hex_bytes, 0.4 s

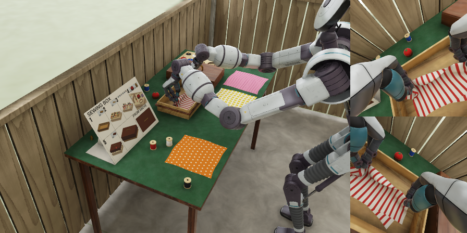R 116 1096 1880, 25 96 -12, -86 28 43, 0, tips 26 55 152, 30 73 153, 10 62 155. L 3 1092 1721, 25 96 -13, 86 -28 -43, 0, tips 18 -45 152, 30 -54 152, 11 -60 154. Base. Camera 1158, 0 58 81, 100 -1 0

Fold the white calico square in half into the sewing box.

7F78808978687E080CFFF8008008008008008008008008008067778CC79880F805FFF800800800800800800800800800800800800
